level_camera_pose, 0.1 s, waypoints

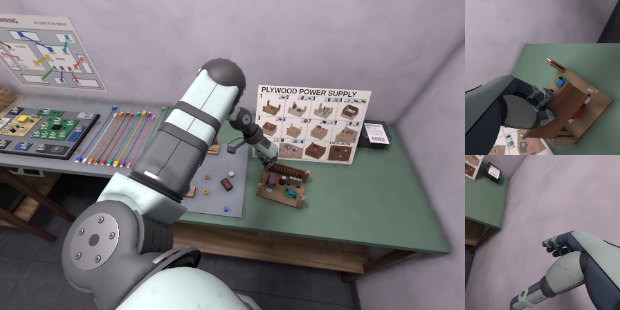R 520 215 -184, 0 100 0, 69 0 73, 81, tips 13 -10 103, 18 89 104, 3 90 105, -11 90 102. L 116 632 455, 5 100 6, -92 3 40, 0, tips 13 -34 105, 19 -47 105, 6 -45 105, -8 -36 47. Base. Head 43 52. Camera 765, 0 79 62, 100 0 0
R630554204500600500569500573081t500500500i500500500m500500500r500500500 L529658364505600506408503540000t500500500i500500500m500500500r500500500 B500500500 E500500

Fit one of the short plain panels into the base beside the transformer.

L529659363505600505408503540000t501490496i499504499m499506497 E497500
